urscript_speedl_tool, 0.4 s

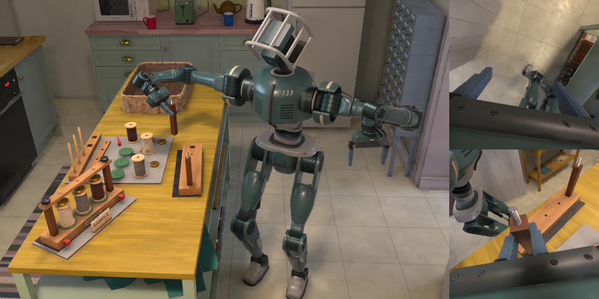R -253 954 1904, 69 57 -44, -54 0 -84, 21. L 496 960 1476, 1 100 -1, -100 1 -2, 110. Base. Camera 1179, -1 52 86, 100 3 0

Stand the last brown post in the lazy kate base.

speedl(in_tool([0.001, -0.053, 0.094, 0.59, 0.00, -0.42]), a=5) # right
rq_move(228) # right
speedl(in_tool([0.000, 0.000, 0.000, 0.00, 0.00, 0.00]), a=5) # left
rq_move(0) # left
set_base([0.000, 0.000, 0.000])
